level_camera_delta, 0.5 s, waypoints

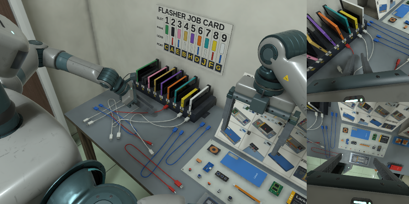R 254 468 410, 0 100 0, 77 0 -64, 128. L -22 706 797, 66 75 9, 13 0 -99, 24. Base. Camera 756, -1 64 77, 100 1 0

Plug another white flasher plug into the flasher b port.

R500500500500500500500 L442503460499575500500 B500500500
